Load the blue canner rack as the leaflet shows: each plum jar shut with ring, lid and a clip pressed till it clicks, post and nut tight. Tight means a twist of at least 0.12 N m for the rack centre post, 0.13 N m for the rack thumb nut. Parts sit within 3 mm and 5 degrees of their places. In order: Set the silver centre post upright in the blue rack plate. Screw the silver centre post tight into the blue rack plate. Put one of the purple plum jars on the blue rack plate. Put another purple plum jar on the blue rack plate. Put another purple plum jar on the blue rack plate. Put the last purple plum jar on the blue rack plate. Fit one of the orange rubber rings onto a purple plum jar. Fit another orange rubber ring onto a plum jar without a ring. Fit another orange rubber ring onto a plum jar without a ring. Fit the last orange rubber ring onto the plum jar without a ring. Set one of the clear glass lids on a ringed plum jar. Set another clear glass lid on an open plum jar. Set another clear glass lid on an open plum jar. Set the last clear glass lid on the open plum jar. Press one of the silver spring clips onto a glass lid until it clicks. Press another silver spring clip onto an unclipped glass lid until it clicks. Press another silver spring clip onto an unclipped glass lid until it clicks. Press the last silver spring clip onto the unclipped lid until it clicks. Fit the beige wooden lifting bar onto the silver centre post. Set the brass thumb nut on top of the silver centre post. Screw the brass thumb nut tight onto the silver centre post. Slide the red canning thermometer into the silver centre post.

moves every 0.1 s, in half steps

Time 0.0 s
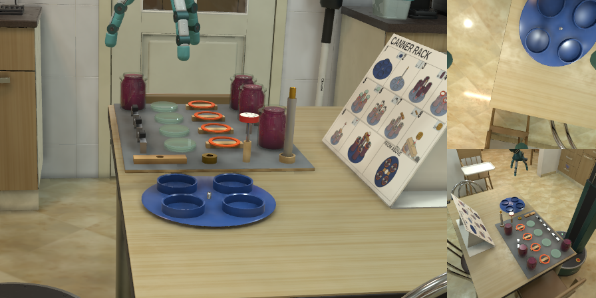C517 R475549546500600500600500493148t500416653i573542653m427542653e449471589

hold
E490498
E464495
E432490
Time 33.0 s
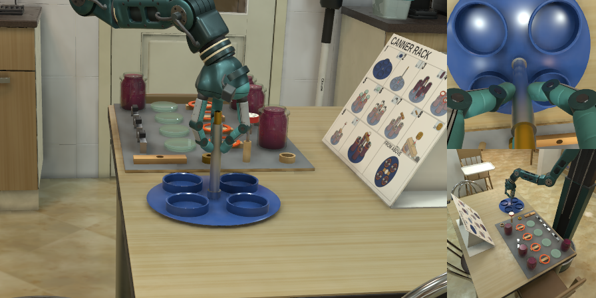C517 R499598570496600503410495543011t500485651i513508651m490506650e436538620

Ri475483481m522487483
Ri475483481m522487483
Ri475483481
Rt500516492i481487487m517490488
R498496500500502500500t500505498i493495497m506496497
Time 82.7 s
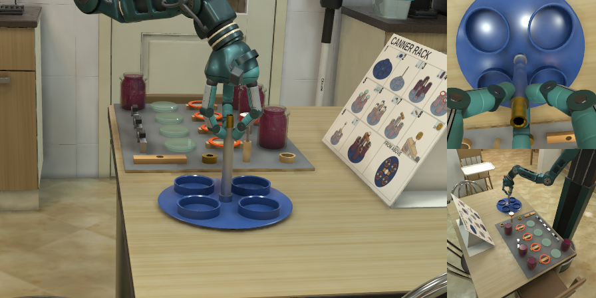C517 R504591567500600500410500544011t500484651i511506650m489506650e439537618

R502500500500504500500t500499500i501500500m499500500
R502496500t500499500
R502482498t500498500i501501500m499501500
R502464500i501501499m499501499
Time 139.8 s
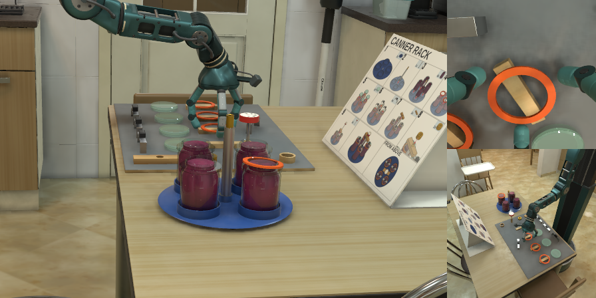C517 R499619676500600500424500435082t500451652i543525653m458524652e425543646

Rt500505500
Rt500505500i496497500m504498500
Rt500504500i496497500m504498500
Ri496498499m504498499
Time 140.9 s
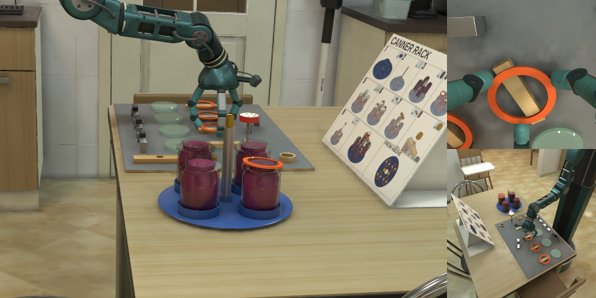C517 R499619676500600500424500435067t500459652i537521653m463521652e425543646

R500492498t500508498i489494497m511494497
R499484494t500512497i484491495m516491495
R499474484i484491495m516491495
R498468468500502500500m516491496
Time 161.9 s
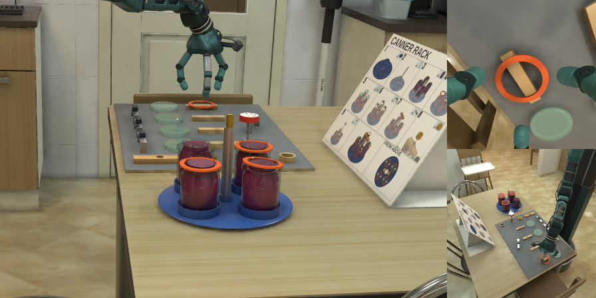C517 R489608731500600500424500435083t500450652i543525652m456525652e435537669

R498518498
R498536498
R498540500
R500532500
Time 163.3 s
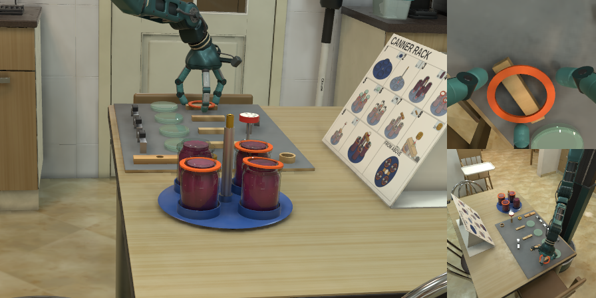C517 R489619731500600500424500435077t500454652i541524652m459524652e437535672

Rt500505500i496498500m504498500
Rt500501500i499499500m501499500
Rt500504499i494497499m506496499
Rt500501500i498499500m502499500
Rt500502500i497499500m502499500
Rt500505499i494497499m506497499
Rt500505499
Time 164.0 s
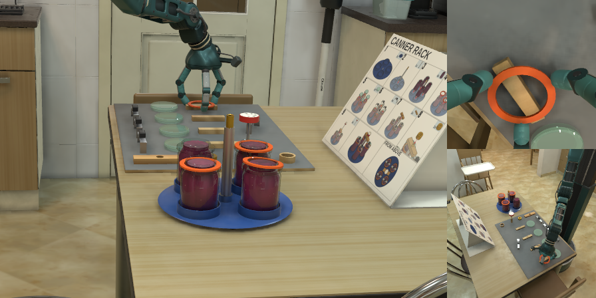C517 R489619731500600500424500435068t500458652i537521652m463521652e437535672

Rt500505499i493496499m507496499
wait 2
R500492498500502502500t500508499i490494498m510494498
R499484494t500512498i485491496m515491496
R500472480500506500500i484491496m516491496
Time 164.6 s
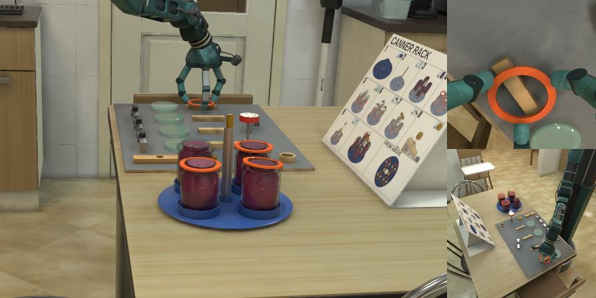C517 R489617730499600500423499436066t500460652i536521652m464521652e436536671

R501466461500514500500
R500476433500524500500
R499488409500532500500
R501496384498540500500
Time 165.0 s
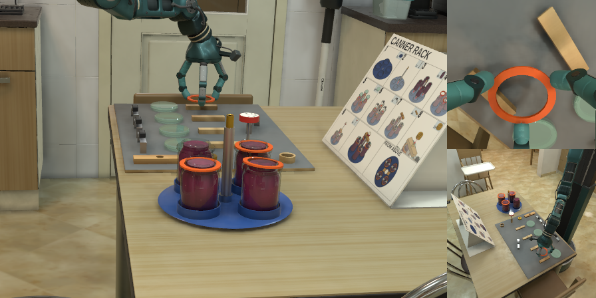C517 R489612717500600501414500449066t500460652i536521652m464521652e430541660

R501500372498544500500
R502502365498546500500
R501500364498548500500
R502500365498548500500
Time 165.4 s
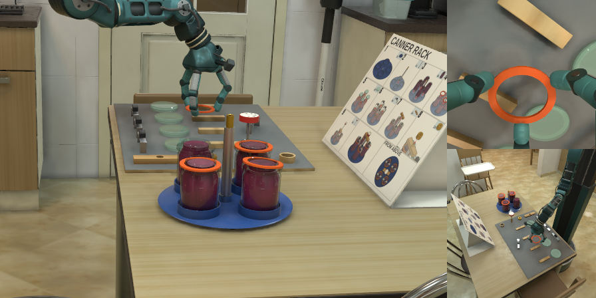C517 R489611688499600501402499481066t500460652i536521652m464521652e419544647

R500500366498546500500
R502496365498546498500
R502492365498546498500
R502484365498546500500
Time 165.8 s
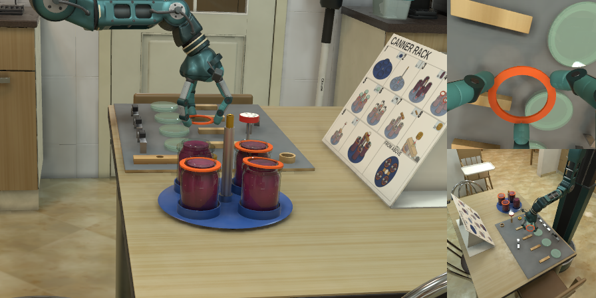C517 R489610659500600501401500516066t500460652i536521652m464521652e410544641

R500476368498546500500
R502472367496546501500
R502472367496546501500
R504472367496546501500
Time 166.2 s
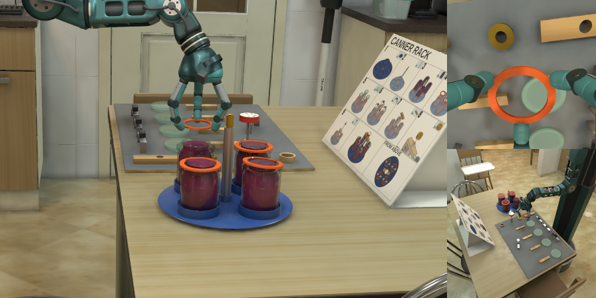C517 R489605631500600501412499548066t500460652i536521652m464521652e408544642

R502470367496544501500
R504460369498544500500
R503450373498544500500
R502448380496542501500i484492496m516492496
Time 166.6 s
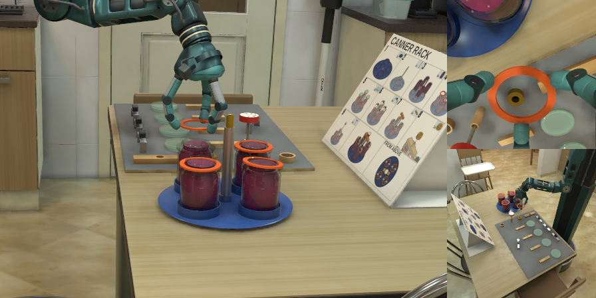C517 R489596603500600501433499574066t500460652i536521652m464521652e416544640

R502452388496538503500i484492496m516492496
R503468404498532502500i484492496m516492496
R504486424498524500500i484492496m516492496
R503506451498516500500i484492496m516492496
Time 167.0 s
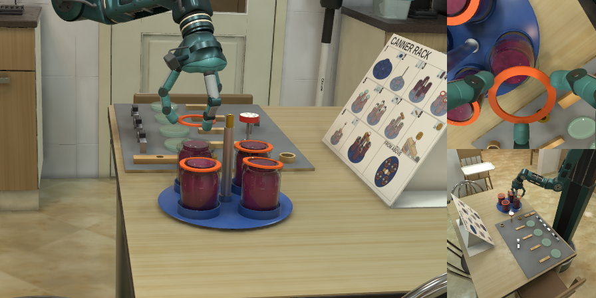C517 R489590583500600501453499588066t500460652i536521652m464521652e426543633

R501518471498510500500i484492496m516492496
R500516488i484492496m516492496
Ri484492496m516492496
Ri484492496m516492496
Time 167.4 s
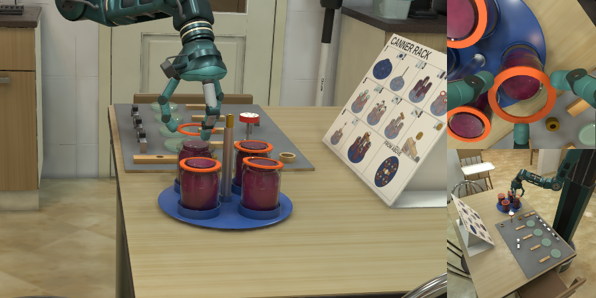C517 R489592579499600500457499590066t500460652i536521652m464521652e428542631

Ri484492496m516492496
R500502500i483493496m516492496
R500514500i483493496m516492496
R502526500i483493496m516492496
R502528500i483493496m516492496
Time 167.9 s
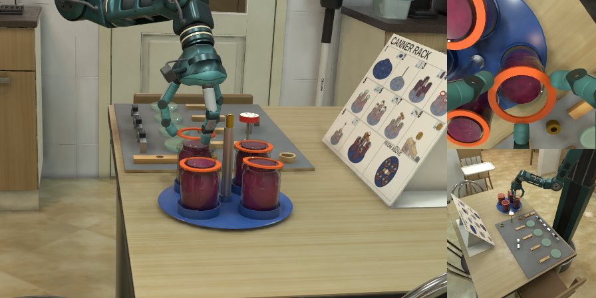C517 R490595579499600500457499590066t500460652i536521652m464521652e428542631

R500522498498500498500i483493496m517492496
R500518498i483493496m517492496
R500514500i483493496m517492496
R500508500i483493496m516492496
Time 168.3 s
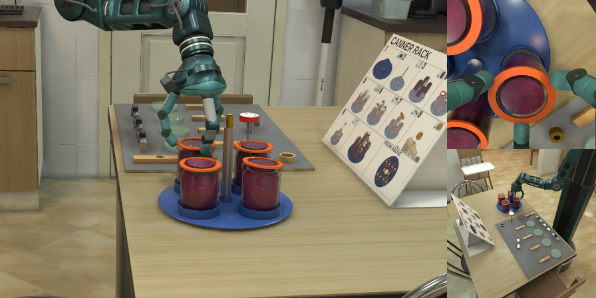C517 R490599579500600499457501590066t500460652i536521652m464521652e427542632

R500504500i483493496m516492496
Ri483493496m516492496
Ri483493496m517492496
Ri483493496m517492496
R500502500i483493496m517492496
Rt500509498i487495497m513494497
Rt500503499i496498499m504498499
R500500500500502500500t500499500i501500500m499500500
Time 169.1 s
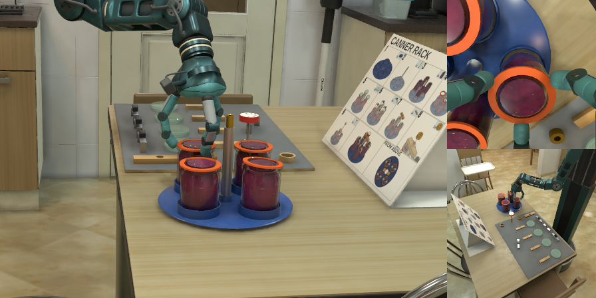C517 R490600579500600499457501590066t500460652i536521652m463521652e427543632

Rt500499500i501501500
R500496500500500500500t500498500i501501500m499501500
R500480500500498500500t500498500i502501500m498501500
R500462500t500494500i505503500m495503500
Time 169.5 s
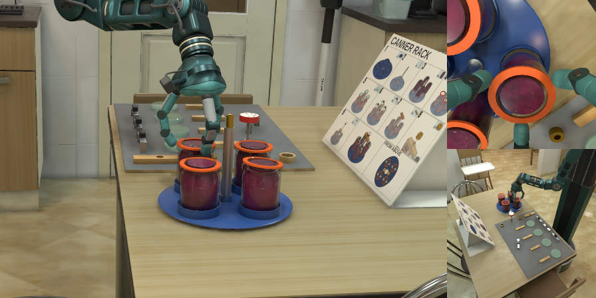C517 R490598579500600499457501590071t500457652i538522652m462522652e427543632

R500442502t500489500i509505500m491505500
R499430506t500487500i510506500m490506500
R497442517
R496466531
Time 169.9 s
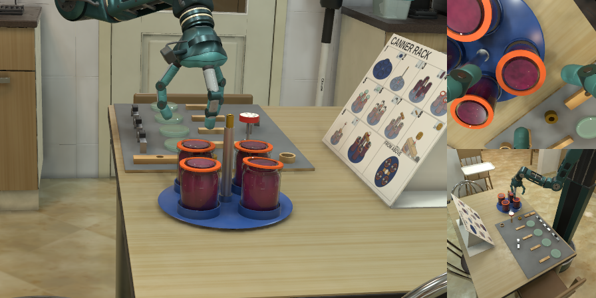C517 R489585580501600499457501590094t500444652i548528652m452528652e427542632

R492496554i502501500
R488518576
R486538598
R482548613
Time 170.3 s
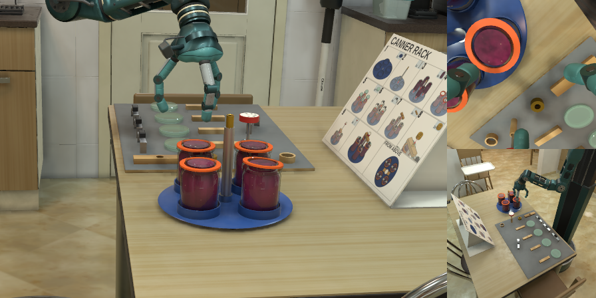C517 R487588596500600499457501590097t500443652i549528652m451528652e420544638

R482552621
R482552623
R482552623
R481552617
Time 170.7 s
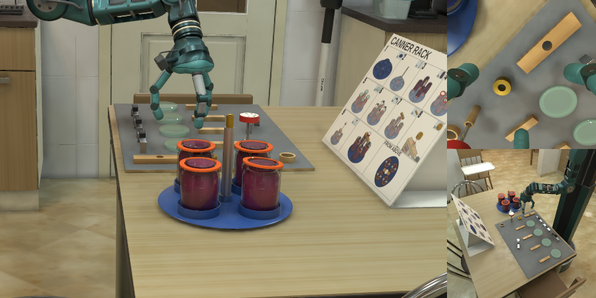C517 R483599622500600498457502590097t500443652i549528652m451528652e409544642

R483546605
R487538586
R491528561
R495518540
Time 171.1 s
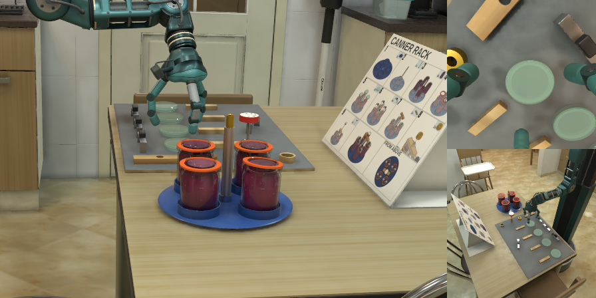C517 R480608641500600498457502590097t500443652i549528652m451528652e409544641

R500510520
hold
hold
R500498500
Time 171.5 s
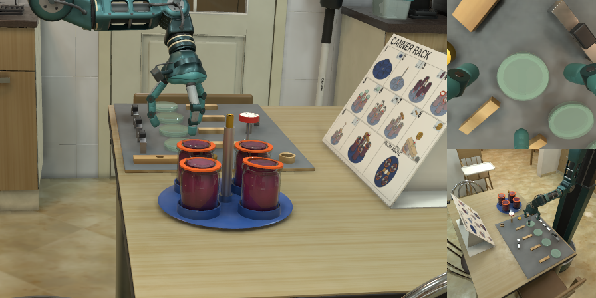C517 R480609643500600499457501590097t500443652i549528652m451528652e409544641

R500504500t500504500i497499500m503498500
R498534500t500509500i493496500m508496500
R496562503502500502500t500512500i489494500m511494500
R496556501t500512500i490494500m511494500
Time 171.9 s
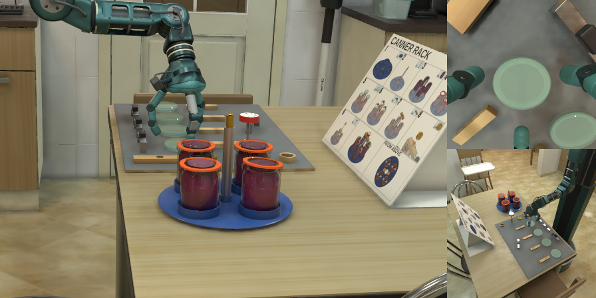C517 R479616644500600500457500590083t500451652i544525652m457525652e410544641

R500532500t500511500i490494500m510494500
R500514500t500502500i497498500m503498500
Rt500506499i492495498m508495498
Rt500512497i484491496m515491496
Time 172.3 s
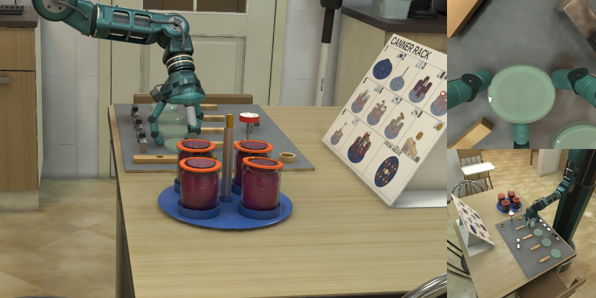C517 R479620644500600500457499590069t500457652i537521652m463521652e411544641

Rt500515496i481489494m519489494
hold
Ri483490495
R500500500m517490495
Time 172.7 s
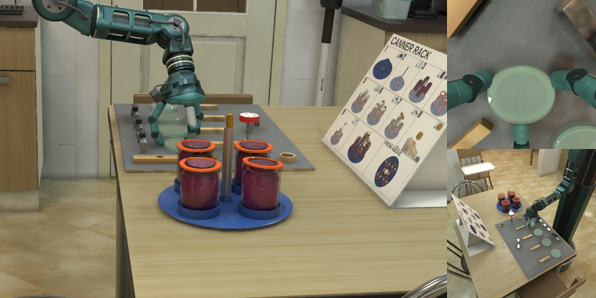C517 R479620644500600501457499590066t500459652i536521652m465520652e411544641

R502490498
R503478493
R510464480500498500500
R519452462500496500500
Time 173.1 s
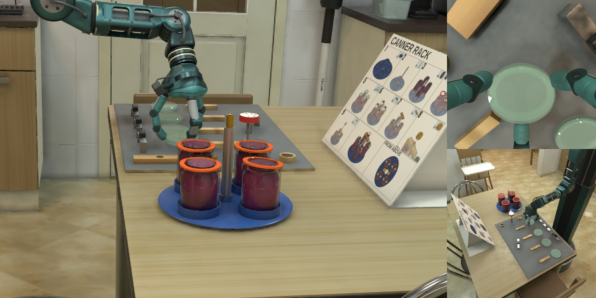C517 R481614641500600501456499590066t500459652i536521652m464521652e410544641

R535448437500496500500
R548450418500494500500
R559446410500494500500
R565438411498494498500
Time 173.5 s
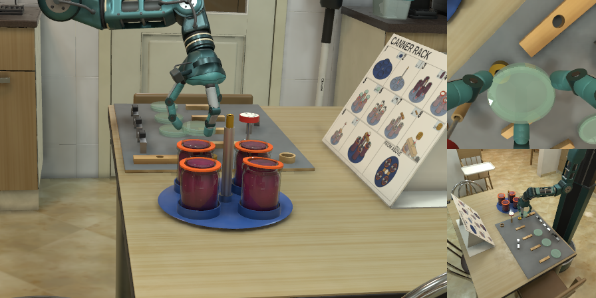C517 R492603623499600501452498588066t500459652i536521652m464521652e416544642

R570436416498494498500
R573442419498494500500
R580458416498492500500
R586476415500492500500
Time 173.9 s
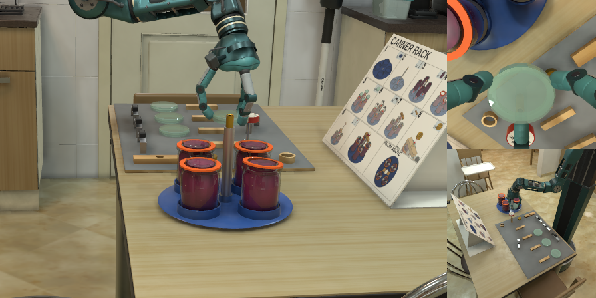C517 R508592605499600501447499585066t500459652i536521652m464521652e433542637

R587486411500494498500
R584488405500494498500
R566486396498492498500i483489495m517489495
R546482388498492498500
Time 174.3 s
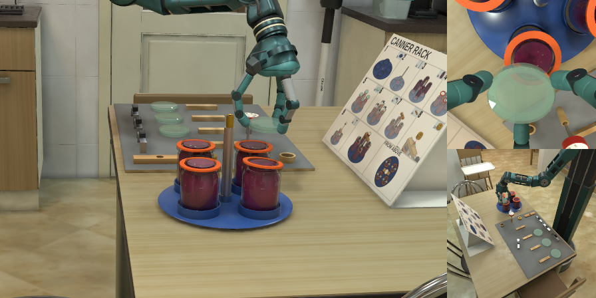C517 R524590584499600501443499582066t500459652i536521652m464521652e452533626

R517482385500494498500i483489495m517489495
R491484388500494498500i483489495m517489495
R476498403498494498500i483489495m517489495
R474512424i483489495m517488495
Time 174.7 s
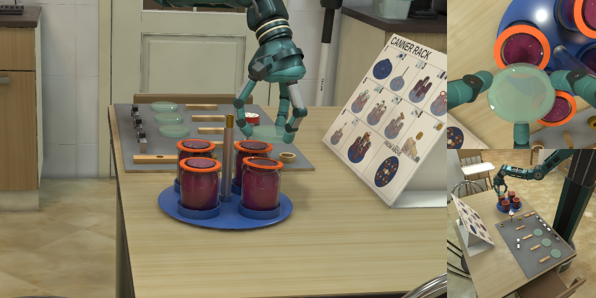C517 R522588561499600501439499580066t500459652i536521652m464521652e458525613

R476516449500498498500i483489495m517488495
R484512468i483489495m517488495
R493506485i483489495m517488495
R499502496498500500500i483489495m517488495
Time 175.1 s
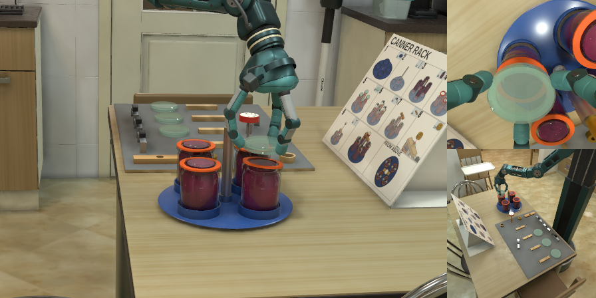C517 R520590555500600501439499579066t500459652i536521652m464521652e457524608

Ri484489495m517488495
Ri484489495m517488495
Ri484489495m517488495
Ri484489495m517488495
R498506502i484489495m517488495
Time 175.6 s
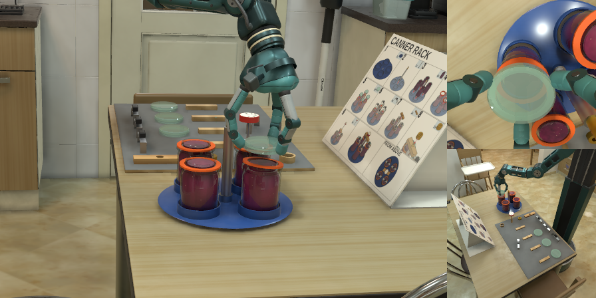C517 R520590555500600500439500579066t500459652i536521652m464521652e457524608

R499518504i484489495m517488495
R499526504i484489495m517488495
R500522502i484489495m517488495
R500518500i484489495m516488495
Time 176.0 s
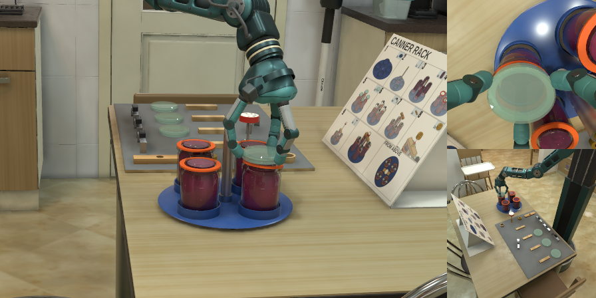C517 R520595556500600501439499579066t500459652i536521652m464521652e457524608

R500514500i484489495m516488495
R500510500i484489495m516488495
R500506500i484489495m516488495
Ri484489495m516487495
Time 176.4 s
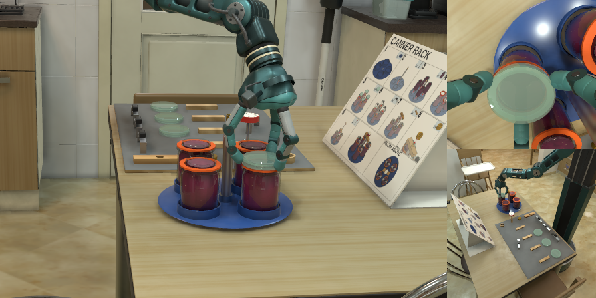C517 R520598556500600501439499579066t500459652i536521652m464521652e458523608

R500500500i484489495m516487495
Ri484489495m516487495
R500500500i484489495m516487495
Ri484489495m516487495
Ri484489495m516487495
Rt500507499i492494498m508493498
Rt500501500i499500500m501500500
Rt500499500i501500500m499500500
R500498500t500498500i501501500m499501500
R500490500t500498500i501501500m498501500
R498474502t500498500i502501500m498501500
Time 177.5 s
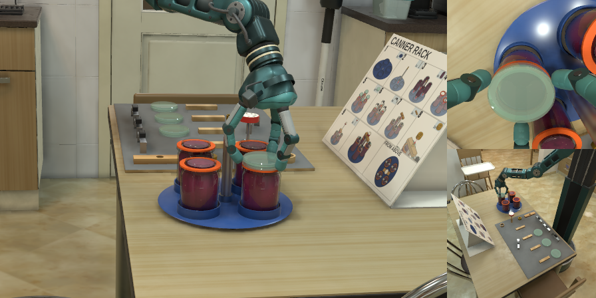C517 R520597555500600500439500579071t500456652i538522652m462522652e458523608

R498454509t500492500i507504500m493504500
R495434517500498500500t500487500i511507500m489507500
R487424531
R480422546500498500500
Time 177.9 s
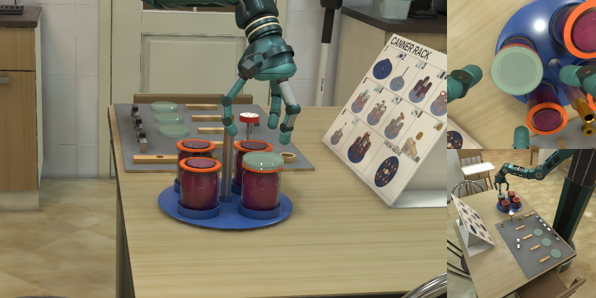C517 R518584559500600500438500579092t500445652i547527652m453527652e454527612

R475440564500496502500
R470468579
R465500594502496502500
R459522607502494502500
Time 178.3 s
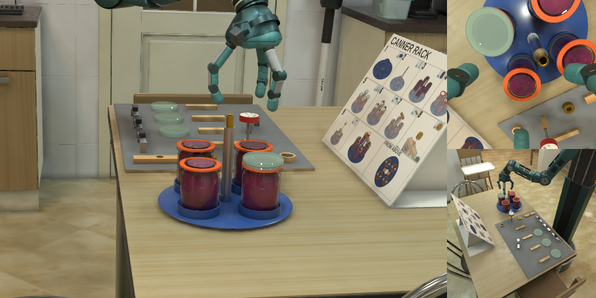C517 R512576575500600500436500577097t500443652i549528652m451528652e446535622

R456534614500494502500
R454538614500494502500
R454540616502494500500
R454540616502494500500
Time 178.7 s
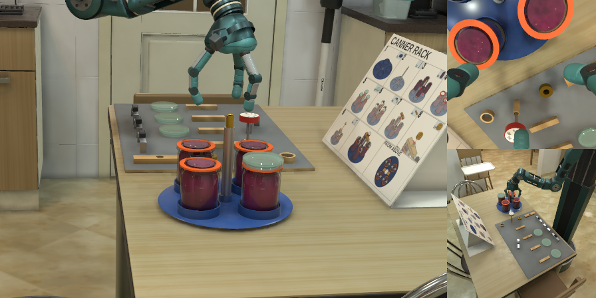C517 R502584600500600500433500574097t500443652i549528652m451528652e430542635

R454540614502494502500
R456538614502494502500
R456538614502494500500
R456538614502494500500
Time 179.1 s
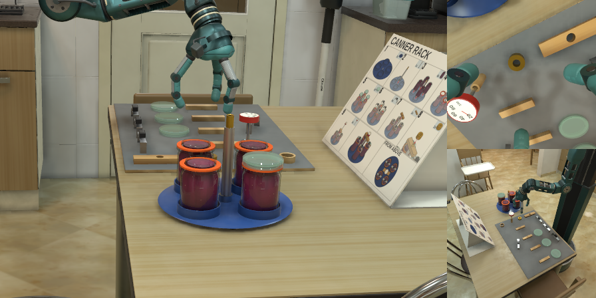C517 R493592625500600500429500571097t500443652i549528652m451528652e415544642

R456538614502494502500
R454540616500494502500
R456540614502494502500
R458538612502494500500
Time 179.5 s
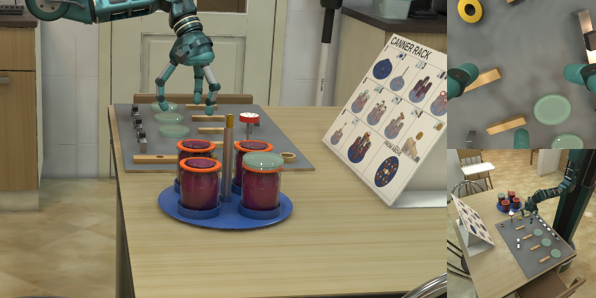C517 R483600649500600499426500568097t500443652i549528652m451528652e408544640

R460534601502494502500
R467530583502496502500
R476526566502498502500
R484520546502498502500
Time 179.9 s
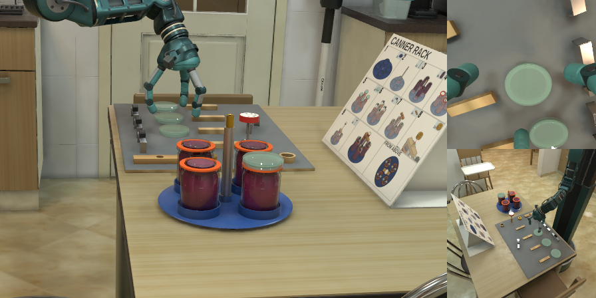C517 R475607668500600499424501565097t500443652i549528652m451528652e410544640

R493512526
R498506511
R498502502
hold
